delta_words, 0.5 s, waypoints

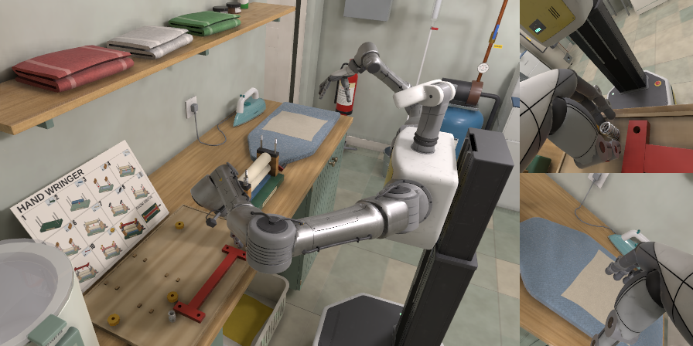R 352 641 1626, 0 100 0, -94 0 35, 104, tips 9 -10 133, 25 112 135, 7 113 135, -11 113 131. L -15 852 905, 6 100 1, -99 6 -14, 30, tips 15 -27 134, 26 -73 135, 6 -74 135, -11 -44 71. Base. Camera 1747, 1 54 84, 100 -3 0

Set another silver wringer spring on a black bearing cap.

R right 0 tipaway 0 L right 0 close 14t501493501i500509501m500509501r500500500 B500500500
